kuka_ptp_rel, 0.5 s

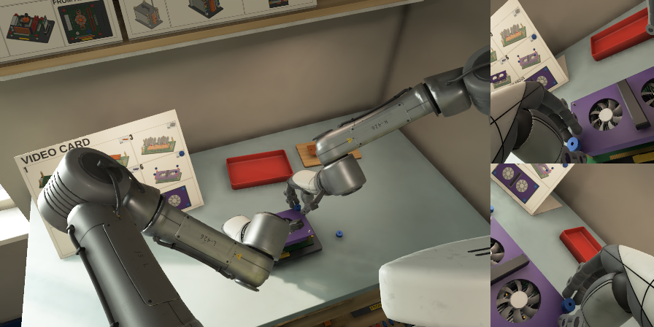R joints 102 46 -114 106 -127 40 -92, 602 -89 905, -1 0 -100, 95 31 -1, 21, tips 16 33 134, 25 70 135, 7 71 135, -11 45 62. L joints 97 42 -120 135 41 -79 145, 525 92 905, -1 0 -100, -95 -30 1, 21, tips 16 -32 134, 26 -70 135, 7 -69 135, -11 -45 62. Torso joints 731. Base. Camera 33 223 1734, 67 -19 -72, -31 -95 -3

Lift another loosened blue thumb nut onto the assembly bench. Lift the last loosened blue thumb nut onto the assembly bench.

R: PTP_REL {A1 -3.62, A2 -13.49, A3 7.70, A4 -14.01, A5 19.20, A6 39.78, A7 42.41}
R: GRIP(23.7)
R: SET_middle({middle_x 0.0, middle_y -1.7, middle_z -0.3})
R: SET_ring({ring_x 0.0, ring_y -1.0, ring_z 5.2})
L: PTP_REL {A1 -0.10, A2 13.85, A3 -8.23, A4 -9.11, A5 -29.39, A6 51.69, A7 -46.91}
L: GRIP(23.5)
L: SET_thumb({thumb_x 0.3, thumb_y 0.9, thumb_z 0.0})
L: SET_index({index_x 0.0, index_y 1.2, index_z 0.1})
L: SET_middle({middle_x 0.0, middle_y 1.1, middle_z -0.1})
L: SET_ring({ring_x -0.3, ring_y 0.8, ring_z 5.2})
